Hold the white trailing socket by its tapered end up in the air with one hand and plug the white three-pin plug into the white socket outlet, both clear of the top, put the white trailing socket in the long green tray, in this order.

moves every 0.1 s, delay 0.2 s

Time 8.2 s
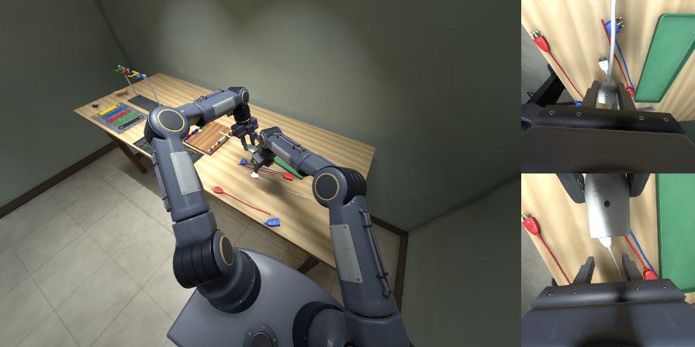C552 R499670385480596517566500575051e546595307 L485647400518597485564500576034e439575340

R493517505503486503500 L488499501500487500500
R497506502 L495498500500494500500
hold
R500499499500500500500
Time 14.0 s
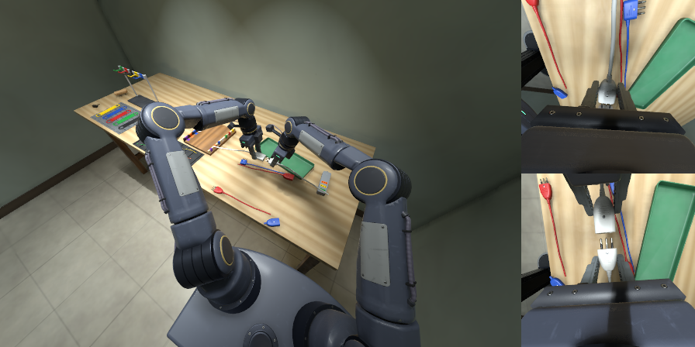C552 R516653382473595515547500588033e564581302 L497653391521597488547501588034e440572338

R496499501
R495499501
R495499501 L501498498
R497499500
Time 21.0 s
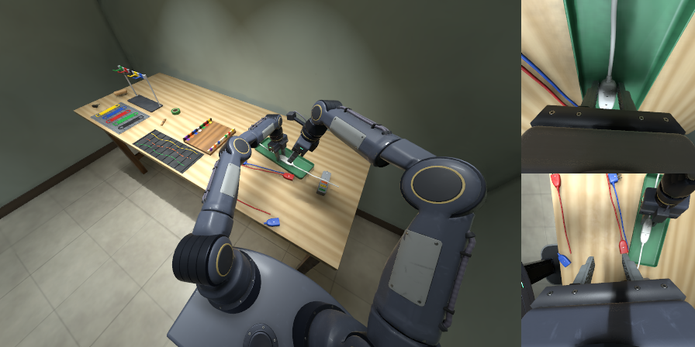C552 R533633372472595515547499588051e578567290 L530686420525596490567490574034e479614358

L500499498500500500511
hold
hold
hold
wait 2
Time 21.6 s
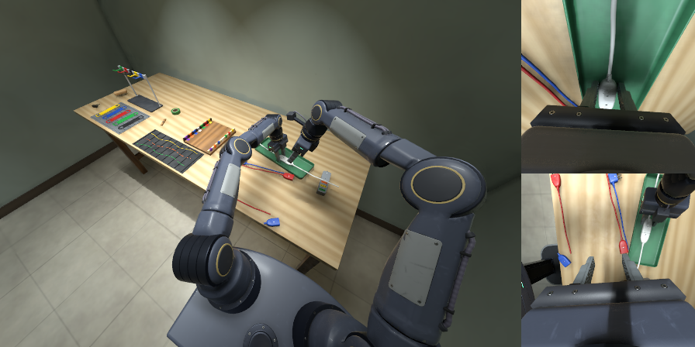C552 R533633372472595515547499588051e578567290 L530686420525596490567490574045e479614358

L500498498
L499490498
L498480498
L496468494e488482500
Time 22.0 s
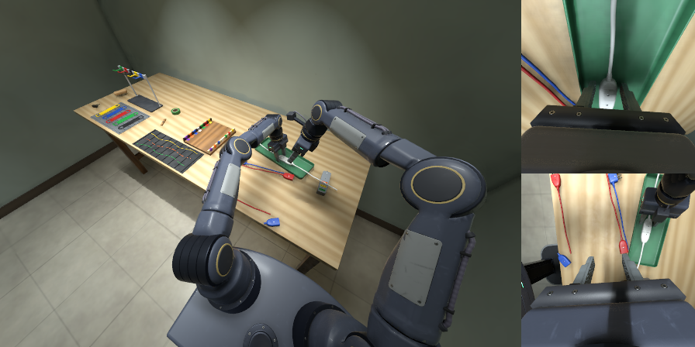C552 R533633372472595515547499588051e578567290 L530686420525596490567490574045e479613358

L495460489
L494456484
L494458480
L495465481
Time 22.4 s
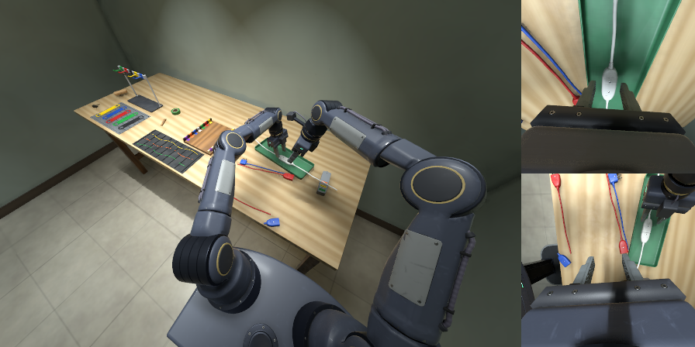C552 R533633372472595515547499588051e578567290 L528672417525596491567490574045e471601357

L497476485
L499486491
L500494496
hold
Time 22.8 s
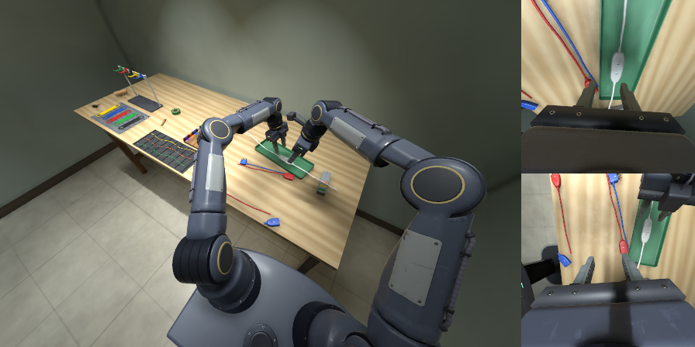C552 R533633372472595515547499588051e578567290 L527660411525596491567490574045e465592354

hold
hold
hold
hold
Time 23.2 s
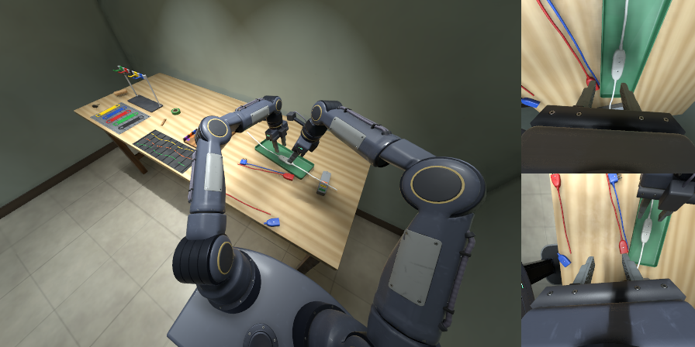C552 R533633372472595515547499588051e578567290 L527659411525596490567490574045e465592354

hold
hold
hold
hold
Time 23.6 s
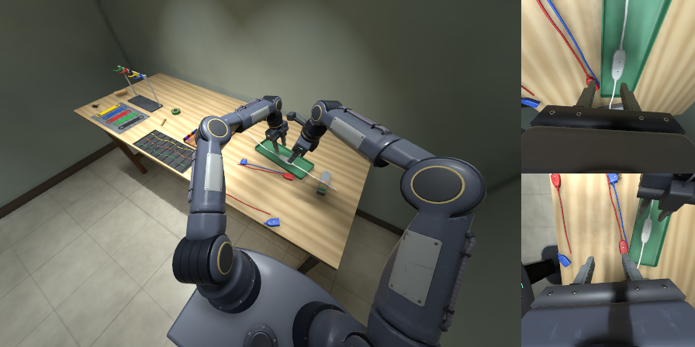C552 R533633372472595515547499588051e578567290 L527659411525596490567490574045e465592354

done
